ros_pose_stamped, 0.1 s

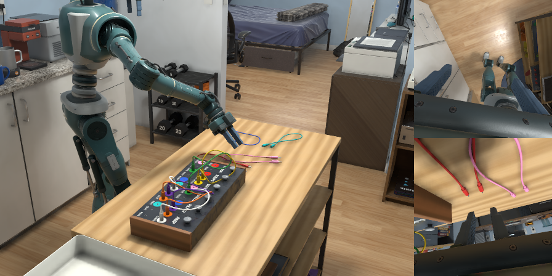R 366 -628 892, 32 -63 -71, 90 44 1, 27. L 331 252 1273, 0 0 -100, 0 -100 0, 110. Base. Camera -552 -1927 1621, 47 78 -41, 86 -51 1
right_pose: {position: {x: 0.3655, y: -0.6279, z: 0.8921}, orientation: {x: 0.490, y: 0.784, z: -0.196, w: 0.326}}
right_gripper: {position: 0.0273}
left_pose: {position: {x: 0.3310, y: 0.2515, z: 1.2727}, orientation: {x: 1.000, y: 0.001, z: 0.000, w: 0.000}}
left_gripper: {position: 0.1100}
base: {forward: 0.0000, left: 0.0000, turn_left: 0.000}

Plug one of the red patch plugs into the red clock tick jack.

right_pose: {position: {x: 0.3744, y: -0.6400, z: 0.8541}, orientation: {x: 0.497, y: 0.781, z: -0.195, w: 0.324}}
left_pose: {position: {x: 0.3308, y: 0.2511, z: 1.2727}, orientation: {x: 1.000, y: 0.001, z: 0.000, w: 0.000}}
